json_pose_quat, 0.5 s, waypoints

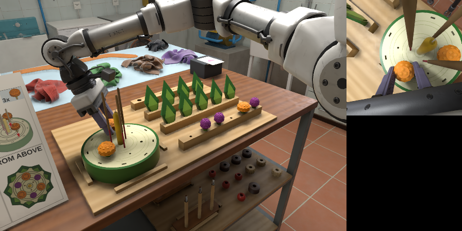R 715 183 926, -23 -31 -92, -80 61 0, 38. Base. Camera 153 367 1273, 71 -50 -50, -59 -81 -3
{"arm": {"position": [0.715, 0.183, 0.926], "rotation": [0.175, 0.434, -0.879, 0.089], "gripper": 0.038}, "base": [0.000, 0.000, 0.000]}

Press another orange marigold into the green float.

{"arm": {"position": [0.715, 0.184, 0.914], "rotation": [0.174, 0.435, -0.879, 0.089], "gripper": 0.051}}
